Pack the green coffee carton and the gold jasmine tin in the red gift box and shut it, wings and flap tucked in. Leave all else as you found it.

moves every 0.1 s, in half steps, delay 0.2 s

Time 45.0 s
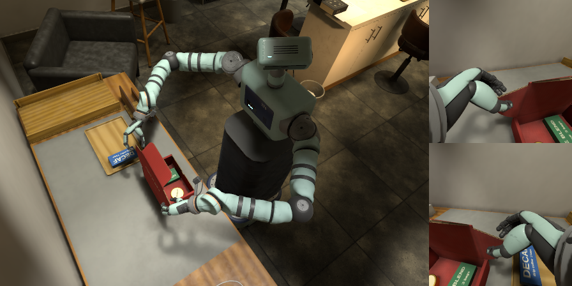C554 R443758422529571436409499458033t513514605i518564606m504556605e470732533 L482758363453571553575501566020t513479605i518447605m503447605e595725349

R501496501t500506500i500493500m500494500 Lt500494500i500506500m500506500
Rt500506500i500493500m500494500 Lt499494500i500506500m500506500
R501498501500502500500t500506500i500493500m500494500 L503496503500498500500t499494500i500506500m500505500
R506498503501514499500t500506499i500493499m500495499 L506498505500486500500t500494500
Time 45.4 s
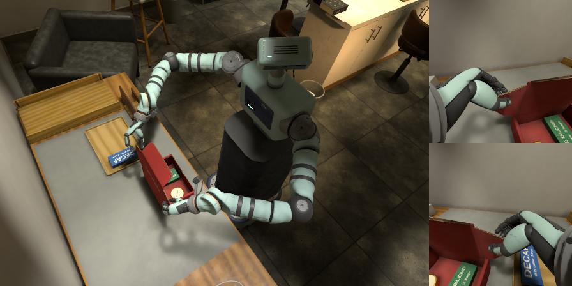C554 R444758422529571436409499458020t513520605i518556606m504549606e470732533 L482758363453570553575501566007t513473605i518453606m503453606e595725349

R511498505501528499500t500506499i500492499 L509498508500472500500t501494498i500504498m500503498e500502500
R514496505500536500500t500506500i500493500m500499500 L507496510500464500500t502484493i499510495m501506496
R513496504500536500500i500495500 L507496510501462499500t503475488i498514493m501510494
R514496502500534494500t500504499i499498499m500497499 L509496514506464497500t504473486i498513492m501510494
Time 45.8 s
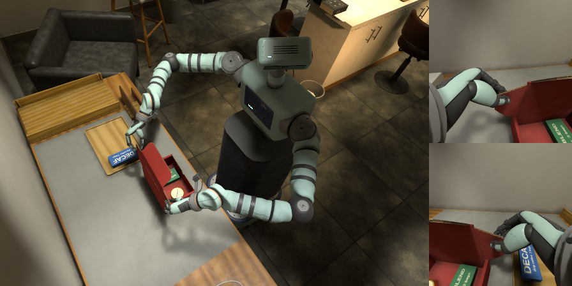C554 R444758422523571433405500468006t513527604i518547605m503543605e470734533 L483758363448571548568501574000t513470605i518458605m503456606e596725349

R519498504500534489500t502512495i499492496m500492496 L509498517511466497500t505472486i498514492m500511494
R521498504498534487500t503521490i499488493m501488493 L510498518513468498500t505473488m500513494
R524498501495532487500t504523489i499487492m501487492 L511496521513468498500t506475489m498514493
R527496501494532486500t505523490i499487493m501485492e500508470 L511496524514468500500m498515492
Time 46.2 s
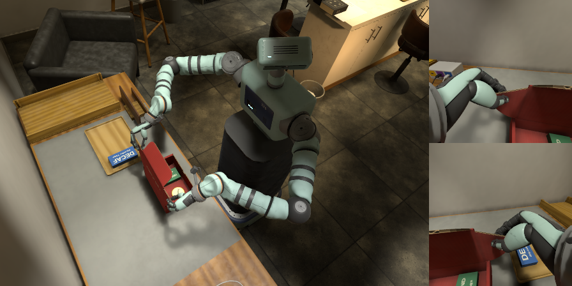C554 R447758423507570429400504495001t512530604i517542604m503545607e470737530 L484758365438570535545496589000t511467604i518460605m506455606e594728349

R528498499494532486500t507521491e500510467 L509498528516468501500
R530498495492530485500m498484491e506528462 L505500530517468502500
R532500489490530485500t510517492i499485492m499482490e518556451 L501500534519470504500t510477489i498517492m502517491e465532517
R535502483487530488500e552616430 L498500540517472508500e462612546
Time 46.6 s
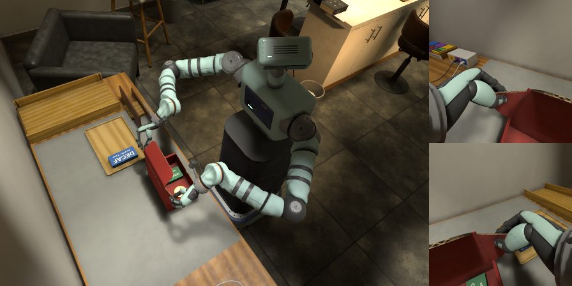C554 R451758424495567426403514519000t508535602i517541604m505546607e470739525 L487758368430567525522487597000t508466603i518459605m503454607e591730351

R531502485486530492500e588648415 L498502534514472511500i498519491m502512493e457678586
R529506486484530493500t507519491i499486493m500486493e605630412 L500506530516470512500t503473487m502511494e454674616
R529506484484530493500e602594418 L498508534515472514500e457632622
R529508484484524496500e583562441 L498510534510478515500e471588601
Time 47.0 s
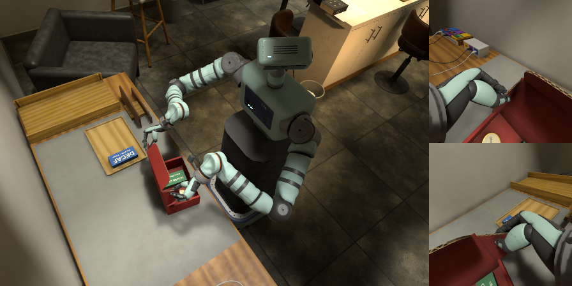C554 R456757423483560422411525539000t508535602i517541604m505546607e481761512 L487757374422561514500477597000t514468605i518456606m502456606e583752360

R524512487484518502500e564542464 L498510531508484515500e487558575
R521512487483516503500e554532477 L495510528506486517500e495544564
R522514485483512503500e548526484 L495512528505490518500e502538557
R525518491485504508500e531524510 L504516528501498517500e521534536
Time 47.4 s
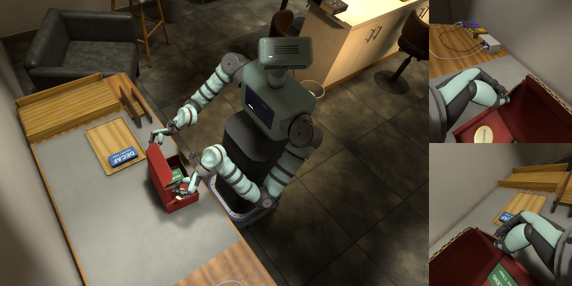C554 R460758422467551421421531552000t508531603i517541604m501546607e499777500 L488758378414552501483471594001t513469605i518457606m501454606e578773382

R527522498488496513500e515522533 L512522528495506517500e539530517
R527526501489492514500e509520546 L514524526492510517500e550528508
R524530501491490516500e510518548 L512528525491510516500e551526507
R523532499492490514500e511518546 L508530524489510514500e550522508
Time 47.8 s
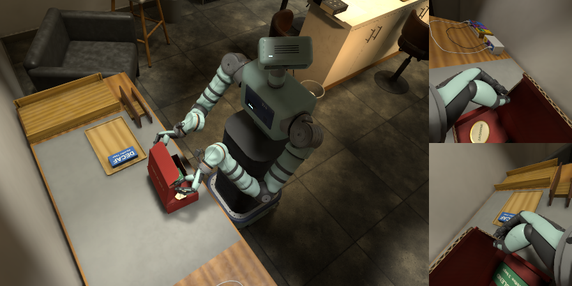C554 R464760423457540419422529555000t508531603i517541604m501547607e507782502 L490760381409541493480472594002t514470605i518456606m500453607e582781391

R523534499492492514500e514516543 L506530522489510514500e548520507
R520536499493492516500e520516540 L508532521488510513500e550518508
R518536501496492516500e525516537 L508532521488510513500e548516510
R517536499500498514500e532516522 L505532518489514512500e548512504
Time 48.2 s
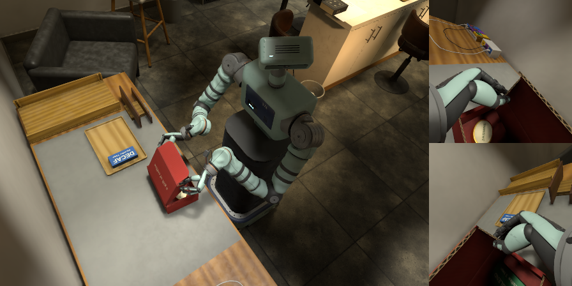C554 R468765425454528416417521552001t509531603i518541604m501547608e510786512 L495765384405529491485480597002t514470605i518455606m500454607e593786393

R516532501503506511500e538516506 L505528515489518509500e547508497
R514530500506508511500e544516497 L506526511490518507500e544504497
R513528501506510511500e548516493 L507526510489518506500e541502497
R513530501505512513500e553514490 L505526510489516506500e537500493
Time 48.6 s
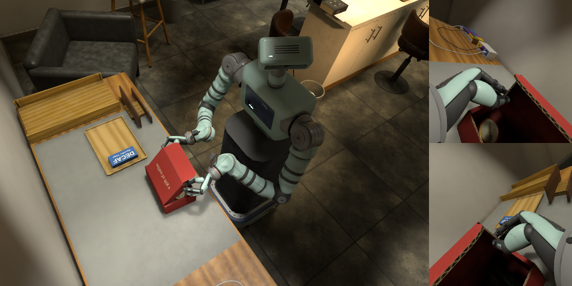C554 R471770427448521417417510555001t511531603i518543605m501546607e518790516 L497771386402519494491489599001t513470605i518455606m501455606e603789395

R510530501506514514500i498484492m503489494e560514485 L503526508489516506500e534498490
R508530500506514514500e570510478 L503526506487516505500e531496491
R507530498507514513500e576508475 L503526506487514505500e527496492
R506520497506508508500t501523489i498483491m503492496e550502481 L502516507
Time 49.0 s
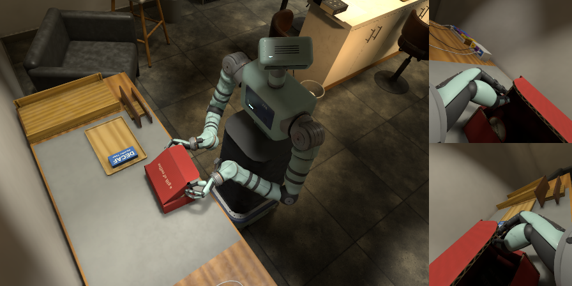C554 R473776428436517425424499565000t512531603i518543605m501543606e530794514 L499776386401513500500498600001t512470605i518455606m501455607e611790394

Re518500492
L497502509501506499500t507472486i498521490m504512494
hold
R500504497t500522489i499482490m500494497
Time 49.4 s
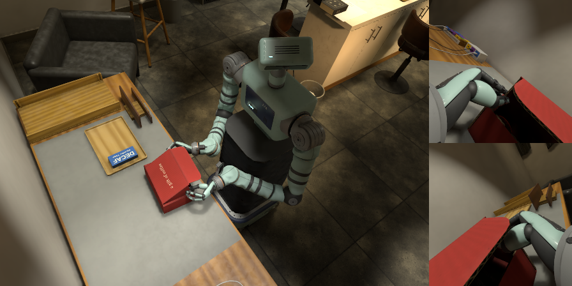C554 R474779429429514431430492571000t513532603i517543605m503542606e540795510 L500779386401510503504504600001t511470605i518456606m501455607e615790394

Rt499521490i499484492 Lt503478491i498516493m498511494
Rt498519492i499486493m500496498 Lt500492497i500505498m497504498
Rt498517493i499487494 L499500507t499500500i500499500m498500500e503504508
Rt497516493i498488494m501497498 Lt500501500i499499500m500498500e503506514
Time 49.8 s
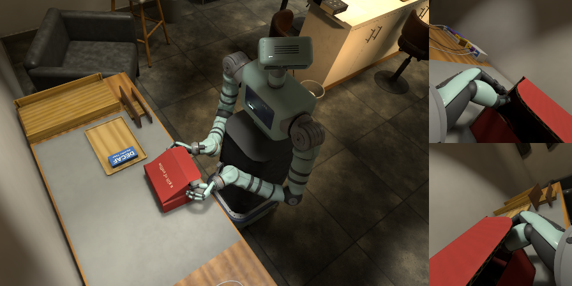C554 R474779429429515431430492571000t513532603i518544605m503542606e541795510 L500779387401510504504504600002t514470605i518457606m507454607e615790394

Rt496515494i496489495m501497499 Lt500501500i499499500m500497500
Lt500501500i499499500m500497500e502504510
Rt496514494 L503498503t500505499i500495499m500493499e505506518
Ri497488494 L520496505t500510499i500488498m500490499e520506522
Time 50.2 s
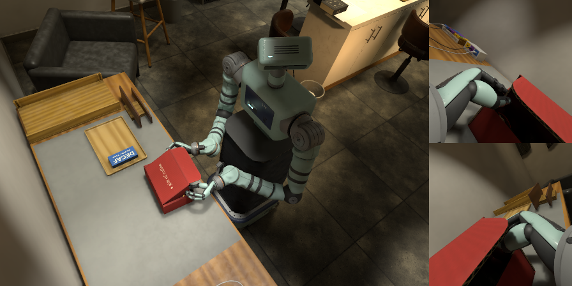C554 R473779429429515431429493570000t514532604i521543605m503543606e540795510 L500780387401510505506504600007t513472605i518453607m505453607e615790396

L535492503500504497500t500514499i499482497m499487499e537504521
Rm500497498 L544488489500510492500t500516500i499479497m499486499e548496501
Ri496490495m500498499 L544480473502516486500t500517500i500483499m499484499e550482467
L527472465505522483500t500518500i500485501m499482499
